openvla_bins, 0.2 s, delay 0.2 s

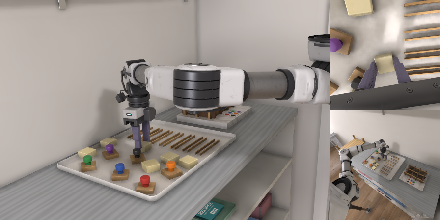R -71 100 1079, 6 95 29, 49 -28 83, 38. Base. Camera 435, -6 -95 -29

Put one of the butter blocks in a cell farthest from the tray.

141 107 144 128 130 128 84 128 128 128
